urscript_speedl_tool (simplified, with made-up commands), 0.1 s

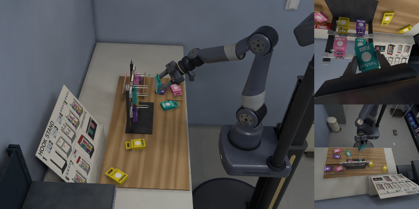R 41 977 1301, -76 65 -9, 30 22 -93, 55. Base. Camera 1277, 2 65 76, 100 -3 0

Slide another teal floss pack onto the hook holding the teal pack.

speedl(in_tool([0.119, -0.035, 0.180, 0.27, 0.06, 0.85]), a=5)
rq_move(132)
set_base([0.000, 0.000, 0.00])
